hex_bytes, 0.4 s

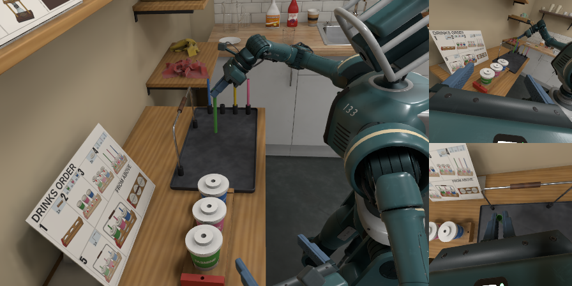R -26 533 1083, -70 72 -4, -7 -1 100, 11. L 75 497 383, -37 16 91, 92 0 38, 110. Base. Camera 827, -3 57 82, 100 5 0

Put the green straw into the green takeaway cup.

90C32F7F69AE7FE651EE3800800800800800800000800800800
